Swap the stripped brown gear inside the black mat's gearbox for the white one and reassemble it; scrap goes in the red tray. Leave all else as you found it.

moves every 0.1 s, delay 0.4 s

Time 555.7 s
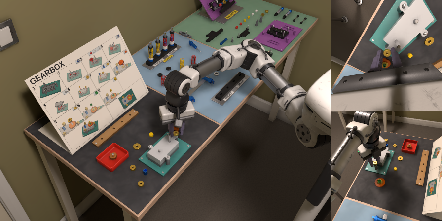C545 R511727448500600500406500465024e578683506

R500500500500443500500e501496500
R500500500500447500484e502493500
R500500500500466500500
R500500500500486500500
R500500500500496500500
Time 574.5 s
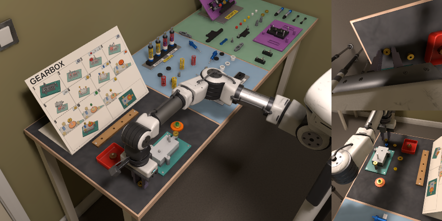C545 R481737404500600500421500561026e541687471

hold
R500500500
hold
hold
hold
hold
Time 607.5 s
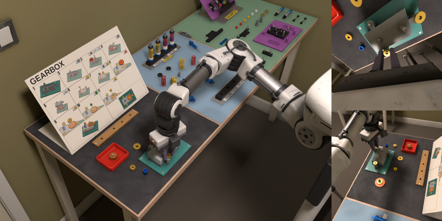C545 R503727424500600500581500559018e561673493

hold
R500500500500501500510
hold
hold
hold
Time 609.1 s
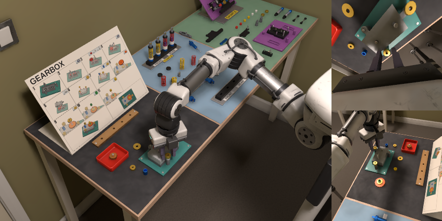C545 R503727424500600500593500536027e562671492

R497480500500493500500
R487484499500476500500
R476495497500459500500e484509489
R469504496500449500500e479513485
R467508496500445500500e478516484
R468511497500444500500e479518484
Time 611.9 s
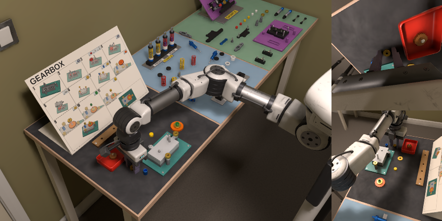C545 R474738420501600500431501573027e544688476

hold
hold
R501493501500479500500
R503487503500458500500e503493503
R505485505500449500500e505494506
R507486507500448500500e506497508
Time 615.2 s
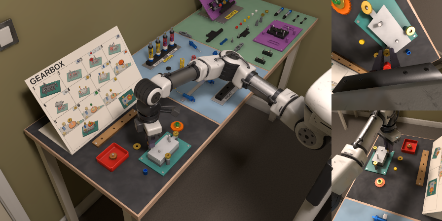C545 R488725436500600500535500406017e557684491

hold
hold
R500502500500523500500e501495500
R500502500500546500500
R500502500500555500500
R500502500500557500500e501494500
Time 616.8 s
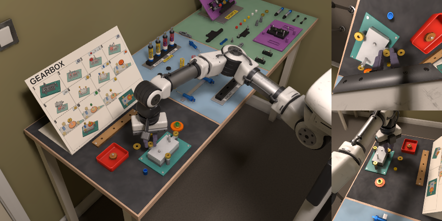C545 R488726436500600500400500496017e558678491

R499501500500557500500
R499501500501557500500e503488498
R499501500501557500500
R499501500500557501500e503486497
R499501500500556501500
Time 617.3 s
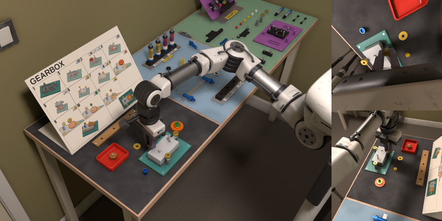C545 R489727436501600500446500584017e559673491

R499501500500556500500e500498499
R499501500500557500500
R499501500500557500500
R499501500501556500500e499502500
R499501500501556500500
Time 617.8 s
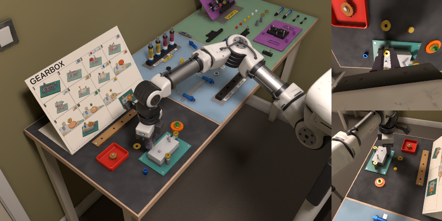C545 R489727436501600500546500589017e561667490

R499501500500557501500
R499501500500553501510
R499501500500534500507
R499501500500511500500
R499501500500481500500e500502501
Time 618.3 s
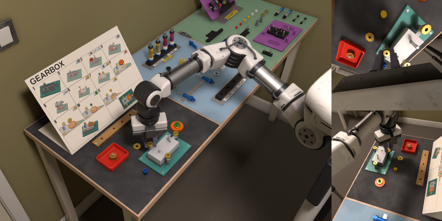C545 R489727436501600500600499504017e560667489

R500500500500457500500
R500500500500446500500e498511503
R500500500500443500500
R500500500500443500500e498512503
R500500500500444500500
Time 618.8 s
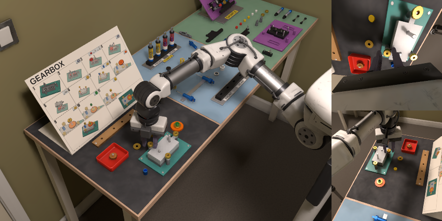C545 R488727436501600500599499485025e561666489

R501500500500444500500e498510502
R500500500500444500500
R500500500500444500500e498509501
R500500500500443500500
R500501500500443500500e497509500
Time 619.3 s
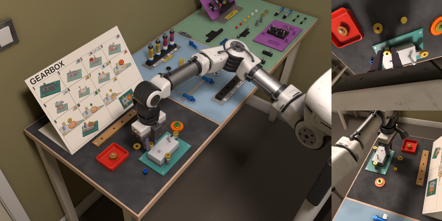C545 R488727436500600500563500577024e559672491

R500500500500444500500
R500500500500444500500e498506500
R500500500501444500500
R500500500501444500500e499505500
R500501500500444500500
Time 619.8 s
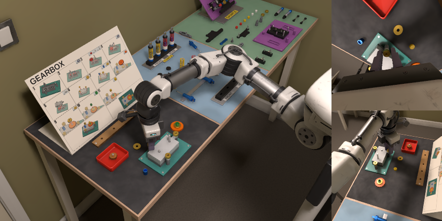C545 R488727436500600500464500593024e558678492

R500500500500443499500e500507501
R500500500500443499500
R500500500500444500500e499505500
R500501500500444500500
R500500501500444500500e499504500
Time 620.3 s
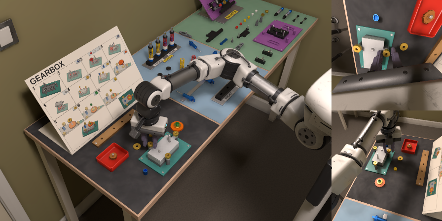C545 R488727436500600500401500517024e558682492

R500500500500444500500
R500500500500444500500e501494500
R500500500500443500500e502489500
R500499500500444500500e502496501
R500500500500447500485
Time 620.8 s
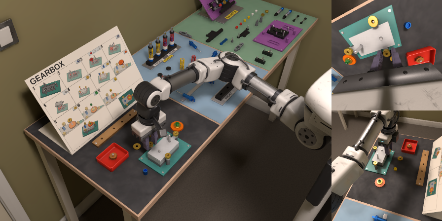C545 R488727436501600500436501423024e557685491

R500501500500465500500e499504500
R500500500500485500500
hold
hold
hold
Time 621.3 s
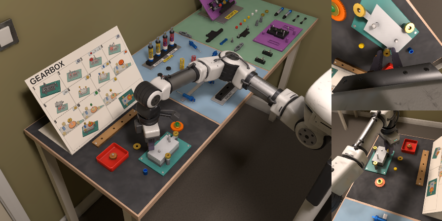C545 R488727436500600501530500404024e557684491

hold
hold
hold
hold
R500500500500523500500e501496500
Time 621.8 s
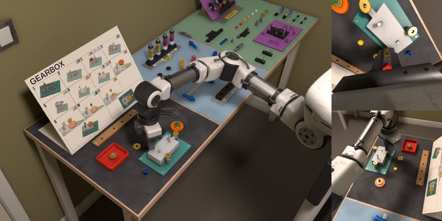C545 R488727435500600500536500407018e557684492

R500500500500546500500
R500500500500556500500e503493501
R500500500500556500500
R500500500500556500500e502492500
R500500500500556500500
R500500500500556500500e502492500
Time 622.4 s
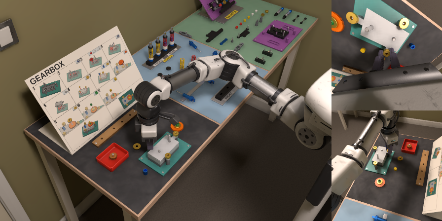C545 R488727436500600500493500400017e557683491

R500500500500557500500
R500500500500557500500e501492499
R500500500500556500500
R500500499500556501500e502490499
R499500499501556500500
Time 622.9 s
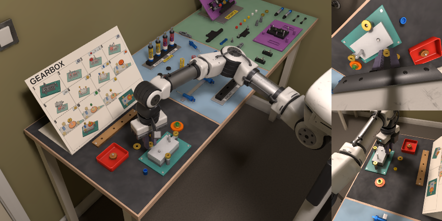C545 R488727436501600500410501456017e558679492

R499500499500556500500e502488498
R499500500500557501500
R499500500500557501500e503488498
R499500500500556501500
R499499500500556501500e502487497
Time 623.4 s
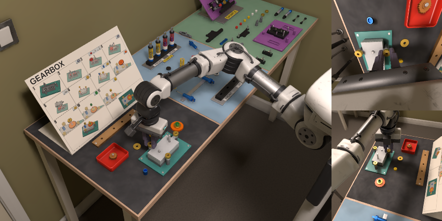C545 R489727436501600501417501555017e559675491

R499499500500556501500
R499499500500556501500
R499499500500557500500e499500499
R499499500500557500500
R499499500500556500500e499500499
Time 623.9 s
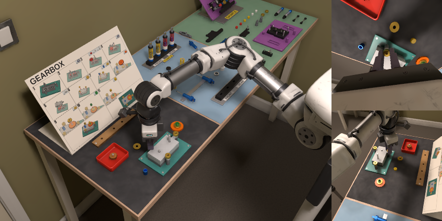C545 R489727436501600500506500600017e560669490

R499499500501556501500e499502500
R499499501501557501500
R499499501500557500500e502490497
R499499500500553500510
R499499500500534501507
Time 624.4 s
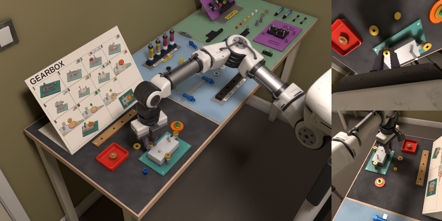C545 R489727435501600500589499545017e561667490

R499499500500511501500
R500499501501481500500
R500499501501456500500e498508502
R500499500500445500500
R500500500500444500500e497512503
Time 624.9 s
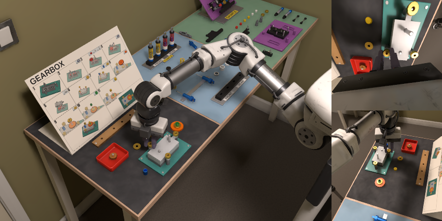C545 R488727435500600500594500465017e561664489

R500501500500444500500
R500500500500443500500e498512503
R500501500500443499500
R500500500500444499500e498509501
R500501500500444500500
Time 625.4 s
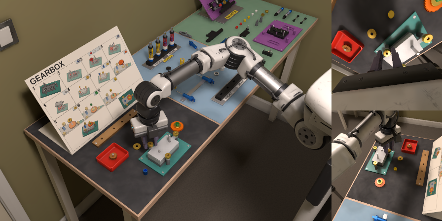C545 R488727436500600500589500545024e560669490

R500500500500444500500e498509501
R500500500500444500500
R500500500500444500500e498506500
R500500500500444500500
R500500500500443500500e498507500
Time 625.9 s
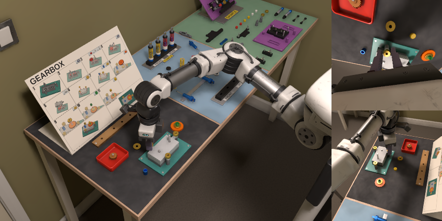C545 R488727436500600500506500600024e559675491

R500500500500443500500
R500500500501444500500e497506499
R500501500500444500500
R500500500500444500500e499505500
R500500501500444500500
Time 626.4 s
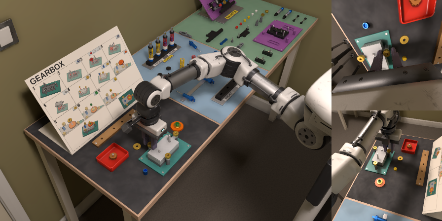C545 R488727436500600500416500555024e558680492

R500500500500444500500e499505500
R500500500500443500500
R500500500500443500500e498504499
R500500500500444500500
R500500500500444500500e503491501
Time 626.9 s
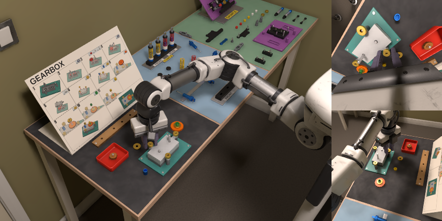C545 R488727436500600500410500456024e557684492

R500500500500444500500e502488500
R500499500500447500484
R500500500500465500500
R500501500500485500500
hold
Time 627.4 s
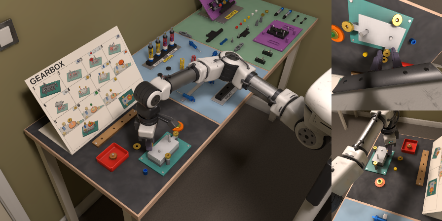C545 R488727436500600500494500400024e557684492

hold
hold
hold
hold
R500500500500523500500e501495500
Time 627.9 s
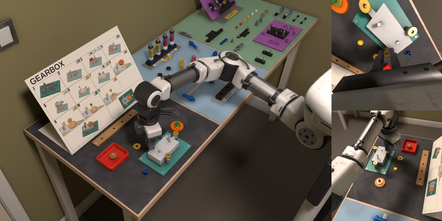C545 R488727435500600500536500407018e557685492

R500500500500546500500
R500500500500556500500e502491500
R500500500500556500500
R500500500500556500500e502492500
R500500500500556500500
R500500500500557500500e501492499
R500500500500557500500
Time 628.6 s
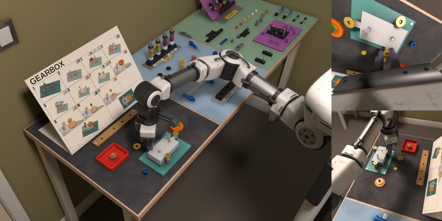C545 R488727436500600500483500402018e557682492

R500500500500556500500e502490499
R500500500500556500500
R500499500501556500500e501490498
R499499500501557500500e502488498
R499499499500557501500
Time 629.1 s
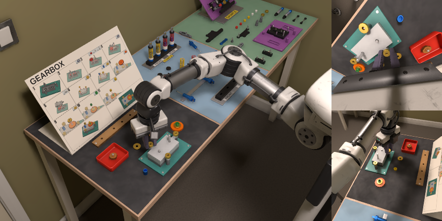C545 R488727436501600500406501466018e558679491

R499499500500556501500e502489498
R499499500500556501500
R499499500500556501500e503486497
R499499500500556500500
R499499500500557500500
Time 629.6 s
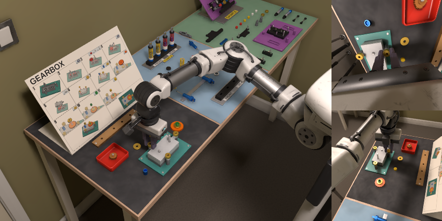C545 R489727436501600500423500564017e559673491

R499499500500557501500e500499500
R499499500500556501500
R499499500500556501500
R499499500500557500500e499502500
R499499500500557500500
